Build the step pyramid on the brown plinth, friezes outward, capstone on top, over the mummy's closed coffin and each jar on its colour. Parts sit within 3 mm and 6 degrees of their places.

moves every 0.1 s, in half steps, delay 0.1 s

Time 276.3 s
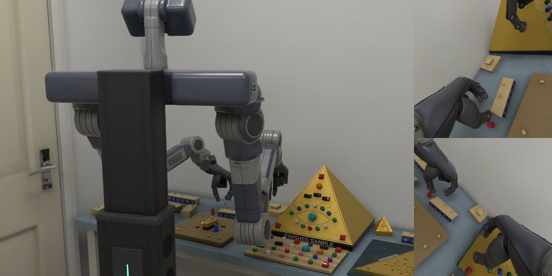C511 R553626650500600500530500595041t515519625i523574625m507574625r490540566l479539560e530626570 L514640693501600500412501453026t515474624i524433626m506433625r490460566l478461559e436617632

L510514579
L507520551
L503522527503500501500
L501514508
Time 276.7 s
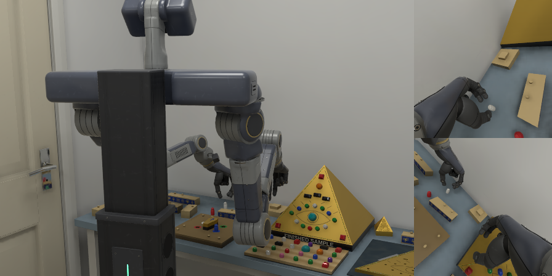C511 R553626650500600500530500595041t515519625i523574625m507574625r490540566l479539560e530626570 L516643709500600499412500453026t515474624i524433626m506433625r490460566l478461560e441608642

L500506500502500499500
hold
hold
hold
L499512496
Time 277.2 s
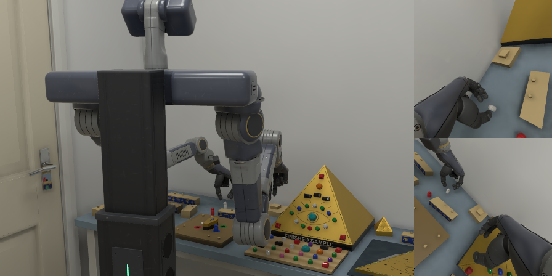C511 R553626650500600500530500595041t515519625i523574625m507574625r490540566l479539560e530626570 L517645710500600500412500453026t515474624i524433626m506433625r490460566l478461559e442608643

L499526496
L499532498
L497530499
L497522499
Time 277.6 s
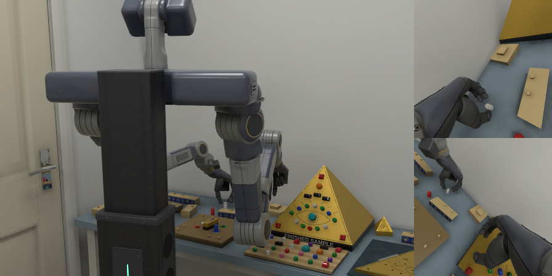C511 R553626650500600500530500595041t515519625i523574625m507574625r490540566l479539560e530626570 L517650710500600500412500453026t515474624i524433626m506433625r490460566l478461559e441608642

L499512498
L499504498
hold
hold
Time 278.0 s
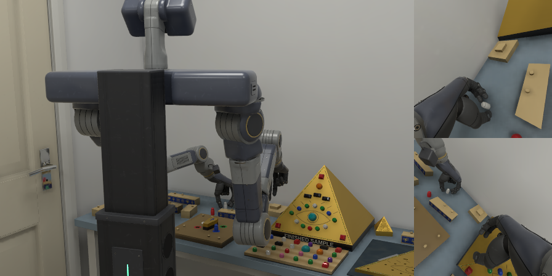C511 R553626650500600500530500595041t515519625i523574625m507574625r490540566l479539560e530626570 L517653710500600500412500453026t515474624i524433626m506433625r490460566l478461560e441609641

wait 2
Lt500495500i500507500m500505500
L497496499
Lt499495500i500507499m500505500
Lt499495500i500507499m500505500
Lt500495500i500506500m500505500
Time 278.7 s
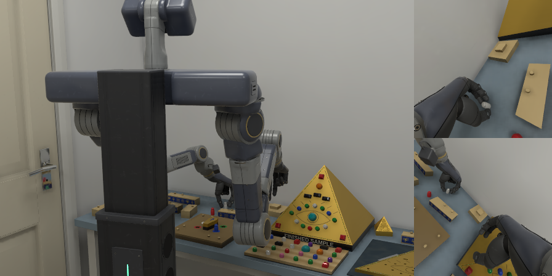C511 R553626650500600500530500595041t515519625i523574625m507574625r490540566l479539560e530626570 L516653710500600500412500453015t515469625i524440626m506438625r490460566l478461560e441609641

Lt500495500m500505500
Lt500500499i499500500m500505500
Lt500497499i499502499m500501499
Lt501492498i499505499m500502499r500500499l501500499
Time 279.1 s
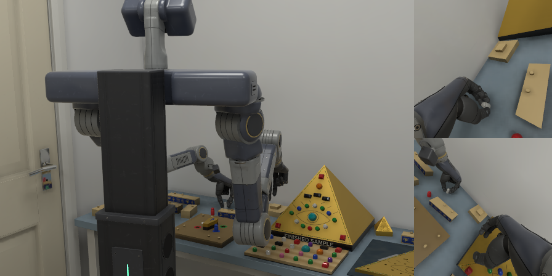C511 R553626650500600500530500595041t515519625i523574625m507574625r490540566l479539560e530626570 L516653710500600500412500453008t515466625i524444626m506443626r490460566l478461559e441609641

Lt501489497i499506498m500502498r500500497l501500497
hold
Lm499504498r500500497l501500497
Lr500500497
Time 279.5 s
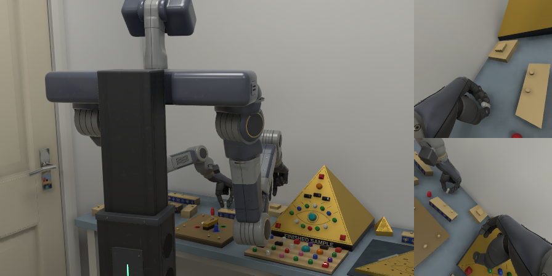C511 R553626650500600500530500595041t515519625i523574625m507574625r490540566l479539560e530626570 L516653710500600500412500453006t514465624i524445626m507443625r490460563l479461557e441609641

Ll501499498
Li499506498r500500497l500500498
Ll500500498
Lt502490497r500499497l500500498
